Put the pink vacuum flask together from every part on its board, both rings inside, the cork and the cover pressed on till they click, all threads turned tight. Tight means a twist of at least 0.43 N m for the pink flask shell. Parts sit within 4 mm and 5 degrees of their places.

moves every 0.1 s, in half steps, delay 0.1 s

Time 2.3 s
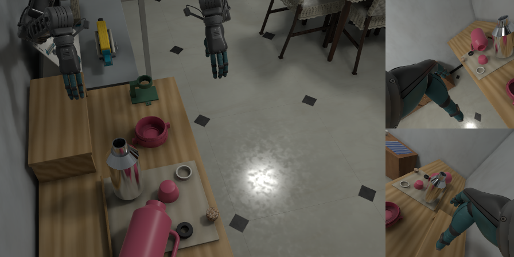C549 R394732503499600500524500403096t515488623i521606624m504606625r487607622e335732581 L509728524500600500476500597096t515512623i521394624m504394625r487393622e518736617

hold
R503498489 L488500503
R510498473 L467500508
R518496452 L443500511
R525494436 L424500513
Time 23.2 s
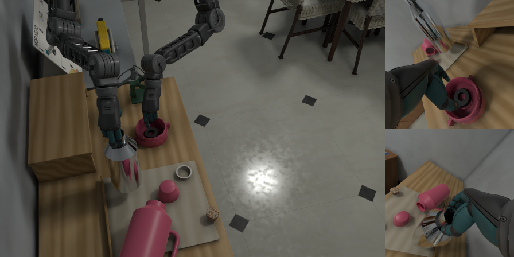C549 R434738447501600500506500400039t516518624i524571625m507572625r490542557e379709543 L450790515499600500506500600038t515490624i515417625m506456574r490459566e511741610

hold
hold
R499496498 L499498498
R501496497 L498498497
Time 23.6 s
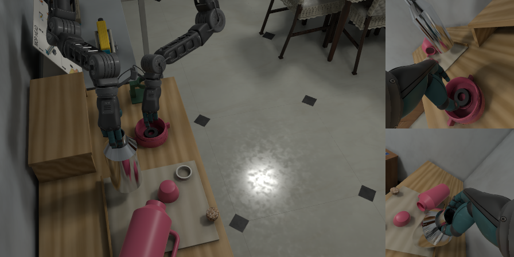C549 R434738447501600500506500400039t516518624i524571625m507572625r490543556e379709543 L450790515499600500506500600038t515490624i515417625m506456574r490459566e510741610

hold
L501500497
R499496498
hold
R501494509500498500500 L512498500
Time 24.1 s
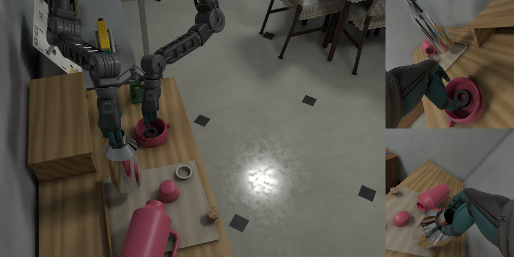C549 R434738447501600500506500400039t516518624i524571625m507572625r490543556e379709542 L449790515499600500506500600038t515490624i515417625m506456574r490459566e510741609

R506488526500494500500 L531496500
R512482547500490500500e472518508 L554494500
R516476562500484500500e456516505 L575490501
R518474578501482502500e457520510 L592486501
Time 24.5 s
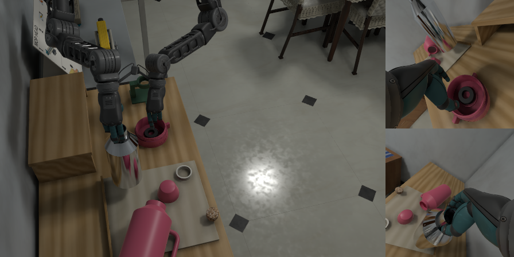C549 R435735454501600499512499401039t516518624i524571625m507572625r490543556e373713544 L458789515499600500506500600038t515490624i515417625m506456574r490459566e518740612

R521474590501480502500e465526516 L603486501
R525476597502476499500 L609486500
R525476599502476499500 L609486500
R523480601501478502500 L602486502502502499500
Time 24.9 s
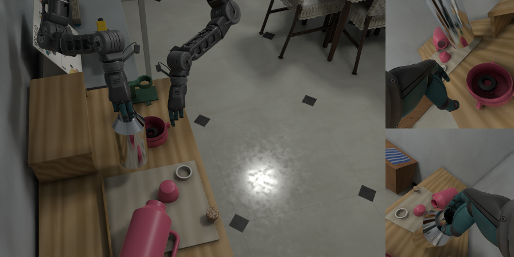C549 R440731471500600499526499403039t516518624i524571625m507572625r490543556e368717547 L477787515499600500506500600038t515490624i515417625m506456574r490459566e528737616

R525486599501478502500 L592486501
R525494599502476499500 L574490500499500498500
R524500598502476499500 L556494499
R521506593501478502500 L532496499
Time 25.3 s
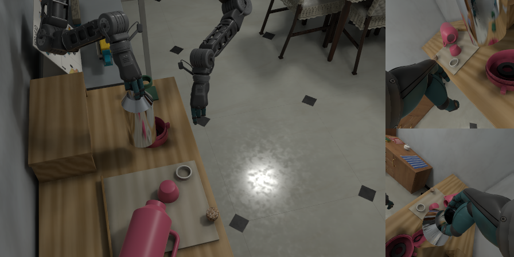C549 R446728495501600499544499410039t516518624i524571625m507572625r490543556e364725553 L498784515500600500507500600038t515490624i515417625m506456574r490459566e540730622

R521510581501482502500 L513498499
R516510565503484501500
R513506548502488499500 L500500500
R509502530
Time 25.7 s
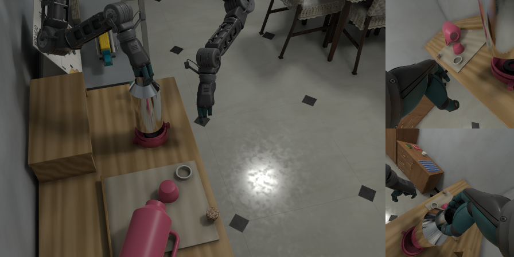C549 R450730512500600500555500417039t516518624i524571625m507572625r490543556e363729557 L501783515500600500507500600038t515490624i515417625m506456574r490459566e541730622

R504500511500498500500
hold
hold
hold
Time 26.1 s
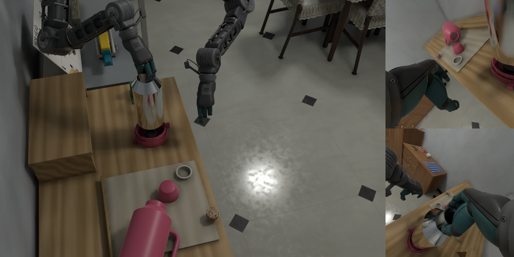C549 R451731515500600500556500417039t516518624i524571625m507572625r490543556e363729558 L501783515500600500507500600038t515490624i515417625m506456574r490459566e541730622

R499508498
R496518498
R495524499t501527494r500501499
R496524498
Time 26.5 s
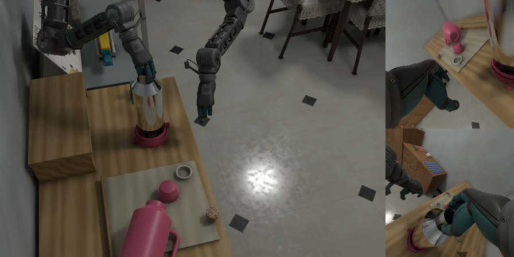C549 R450734514500600500556500417039t516518624i524571625m507572625r490543556e361730559 L501783515500600500507500600038t515490624i515417625m506456574r490459566e541730622

R499524498e487504505
R500524500 Le505494497
R500522500
R500524500
